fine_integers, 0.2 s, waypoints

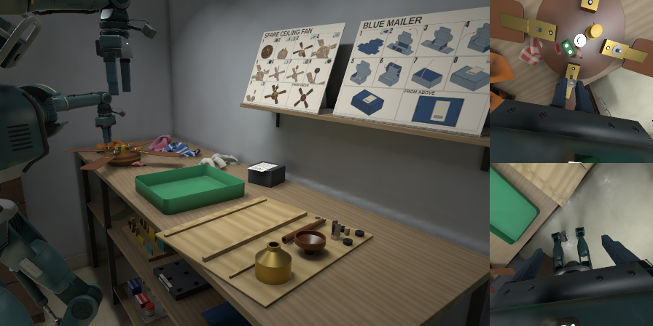R 405 -99 423, 0 0 -100, 0 -100 0, 110. L 97 758 120, 0 0 -100, -24 -97 0, 17. Base. Camera 640 -1002 477, 8 96 -26, 100 -8 1
40452,-9925,42339,-31411,17,-6,11000,9749,75756,11966,31172,-3813,30,1690,0,0,0

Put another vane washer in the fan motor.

40471,-9953,42329,-31410,16,-7,11000,9745,75746,11621,31174,-3813,27,0,12,-13,-1
